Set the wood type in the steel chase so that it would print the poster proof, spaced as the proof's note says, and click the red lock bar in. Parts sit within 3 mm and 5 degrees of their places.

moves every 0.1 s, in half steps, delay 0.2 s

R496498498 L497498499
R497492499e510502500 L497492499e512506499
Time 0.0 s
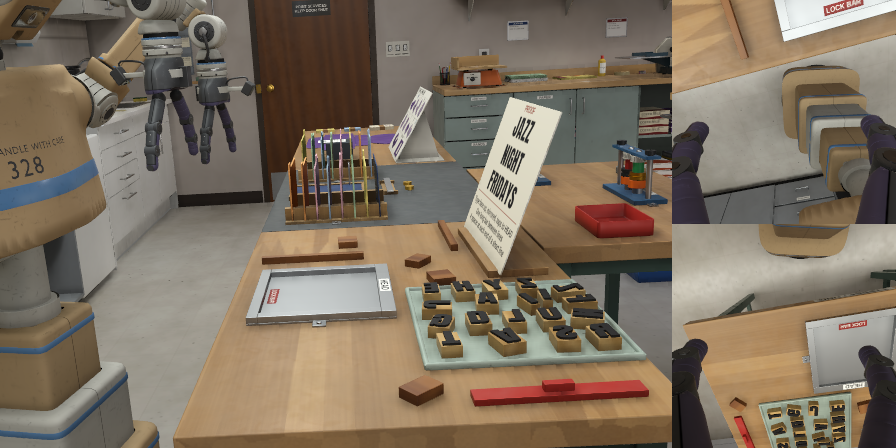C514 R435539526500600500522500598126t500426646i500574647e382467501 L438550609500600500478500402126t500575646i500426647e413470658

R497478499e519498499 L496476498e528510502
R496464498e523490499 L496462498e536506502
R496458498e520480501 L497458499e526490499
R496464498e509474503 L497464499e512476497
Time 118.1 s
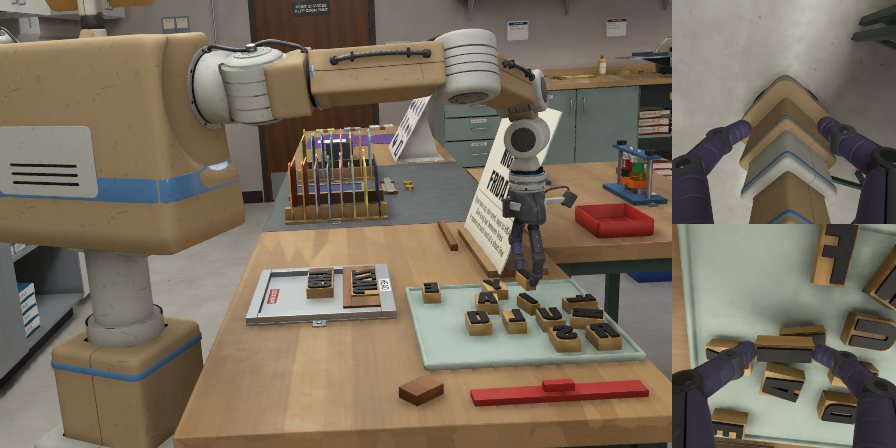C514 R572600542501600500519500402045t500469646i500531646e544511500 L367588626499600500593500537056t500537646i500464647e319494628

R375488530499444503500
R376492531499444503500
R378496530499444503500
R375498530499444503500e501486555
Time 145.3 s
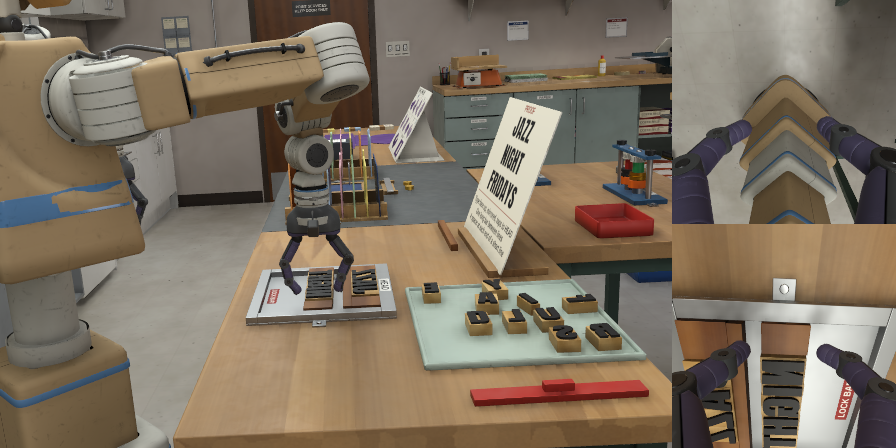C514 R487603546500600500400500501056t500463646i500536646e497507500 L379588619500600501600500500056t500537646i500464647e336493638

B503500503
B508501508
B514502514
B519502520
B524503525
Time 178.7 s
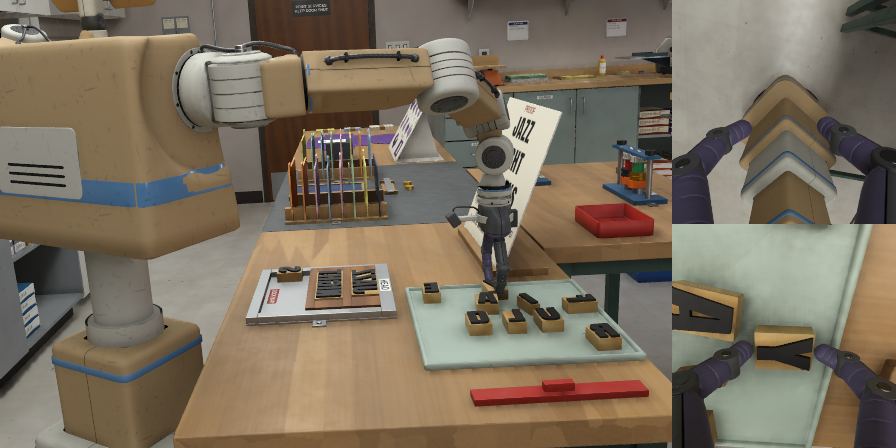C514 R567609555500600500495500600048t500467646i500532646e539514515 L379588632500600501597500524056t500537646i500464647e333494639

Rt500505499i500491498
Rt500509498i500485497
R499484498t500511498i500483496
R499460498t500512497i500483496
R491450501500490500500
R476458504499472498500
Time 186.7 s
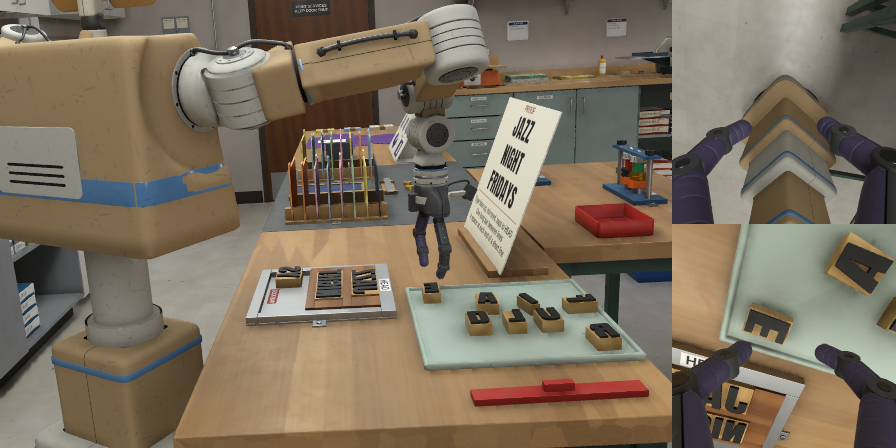C514 R544599547499600500517501401054t500464646i500535646e540505498 L379588632500600501597500524056t500537646i500464647e333494639

R553504471501530497500
R529500482499518498500
R510498493
hold
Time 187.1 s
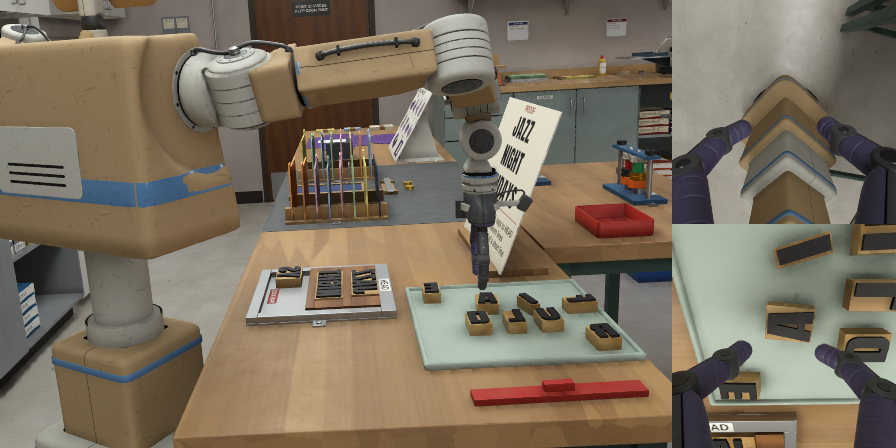C514 R559601539499600501489500401054t500464646i500535646e540507494 L380588631499600501597500524056t500537646i500464647e333494639

hold
R497496499
hold
hold
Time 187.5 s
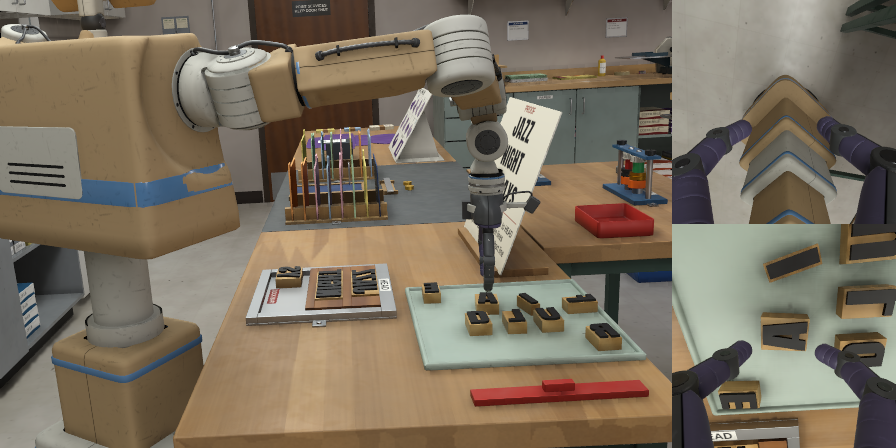C514 R560601539500600500487500401054t500464646i500535646e540507495 L379588631499600501597500524056t500537646i500464647e333494639

R496496501
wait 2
R497496499
hold
R497500499
R499516498
R502532496
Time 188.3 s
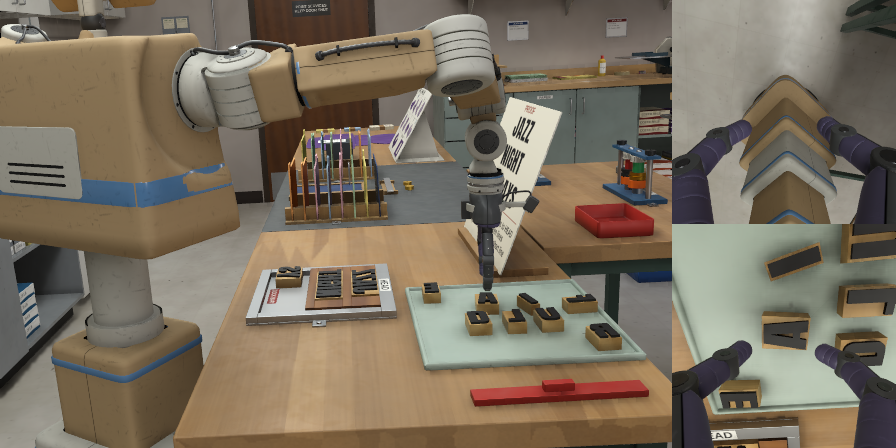C514 R559600539500600500487500401054t500464646i500535646e540507495 L379588632499600501597500524056t500537646i500464647e333494639

R502538496e502528506 Le501500502
R499534498502500499500
R496520498
hold
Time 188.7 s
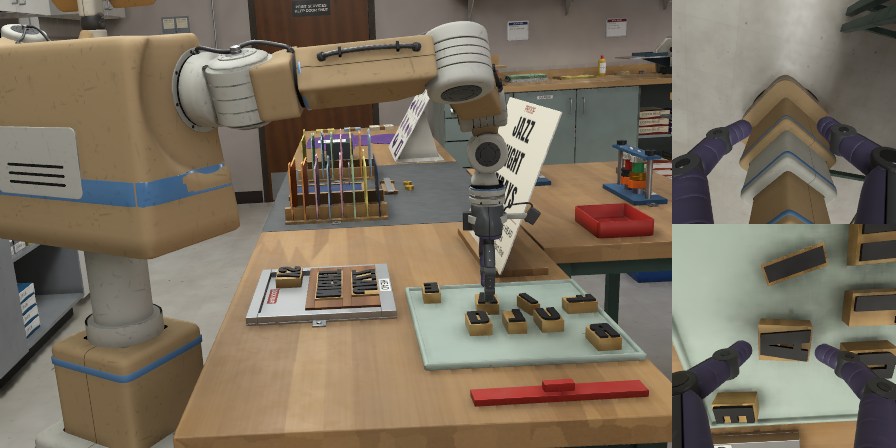C514 R560608539500600500487500401054t500464646i500535646e541511496 L379588632500600501597500524056t500537646i500464647e333494639

hold
Rt500505500i500495500
hold
hold
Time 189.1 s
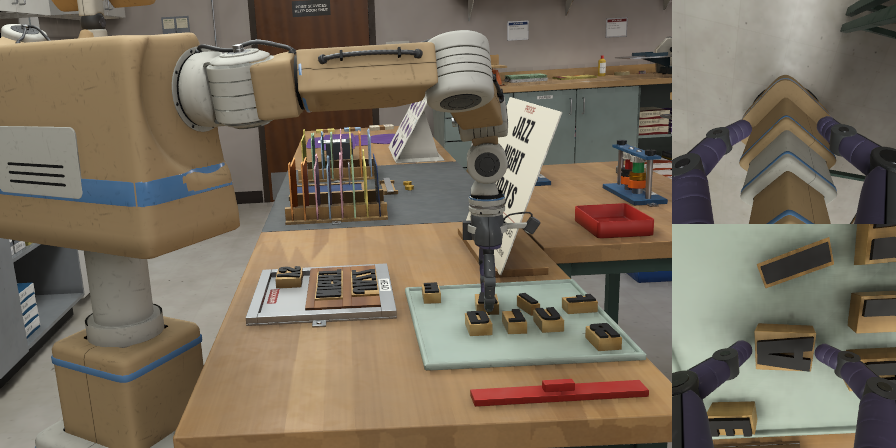C514 R560609539500600500487500401052t500465646i500534646e541512496 L379588631499600501597500524056t500537646i500464647e333494639

Rt500501500i500499500
Rt500504499i500492498
Rt500509498i500486497
R497492499t500511498i500483496
R497472499
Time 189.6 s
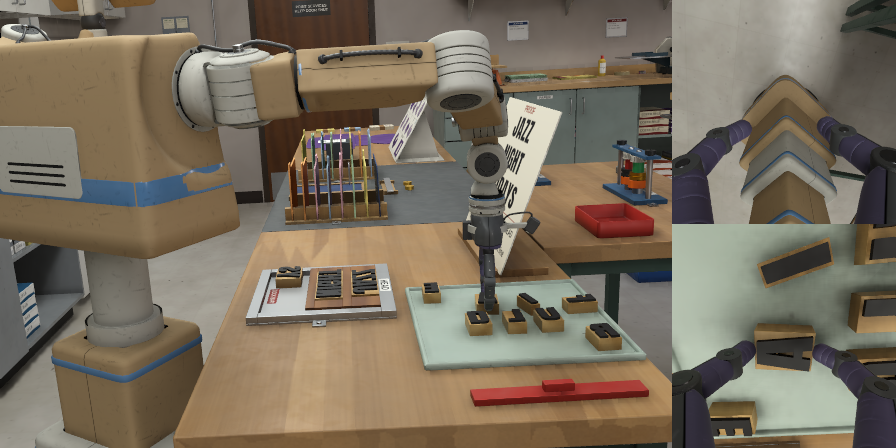C514 R560609539500600500487500401046t500468646i500531646e541512496 L379588632499600501597500524056t500537646i500464647e333494639

R494452502500502500500t500512497i500484496
R474452508500512500500
R448464519500524500500
R417474535500538500500
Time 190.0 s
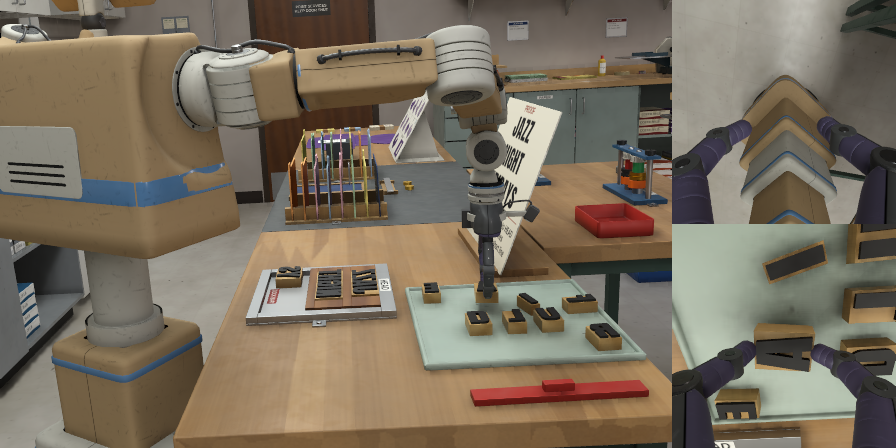C514 R558602540500600501484501401045t500469646i500531646e541509494 L379588631499600501597500524056t500537646i500464647e333494639

R395482545498548501500
R382488551498554501500
R371490557501560502500e496494573
R370492555501560502500e492484588
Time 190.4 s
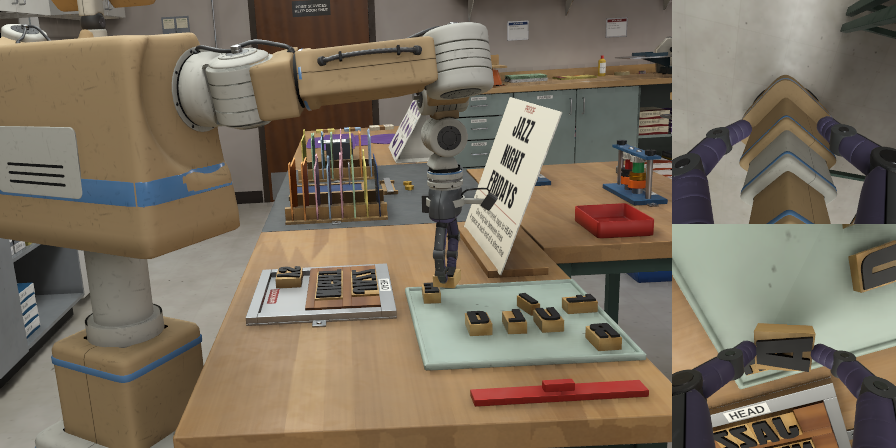C514 R540599547501600500457501410045t500469646i500531646e541508497 L379588631499600501597500524056t500537646i500464647e333494639

R370494555499560503500e481480607
R370498555499560503500e471490617
R372504554501560502500e459500620
R369506556501562502500e443500626
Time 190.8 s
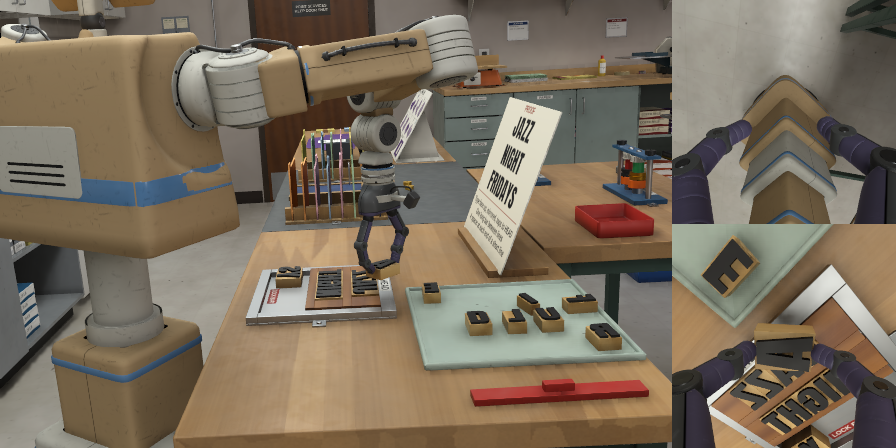C514 R510598560501600500419501441045t500469646i500531646e537505521 L379588632499600501597500524056t500537646i500464647e333494639

R372508554501560502500e428498622
R381512550501556502500e421508607
R398510543501548502500e427512584
R422508531501538502500
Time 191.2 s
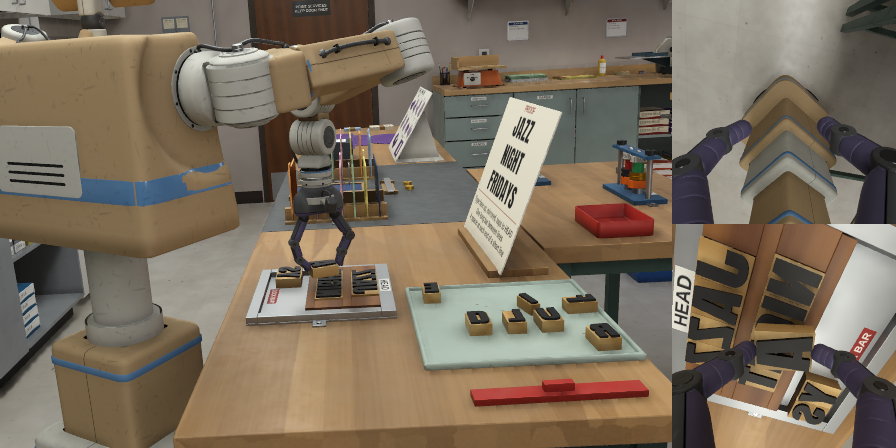C514 R483600572502600500402502480045t500469646i500531646e521505547 L379588632500600501597500524056t500537646i500464647e333494639

R449506521501526502500
R472504509501514502500
hold
hold
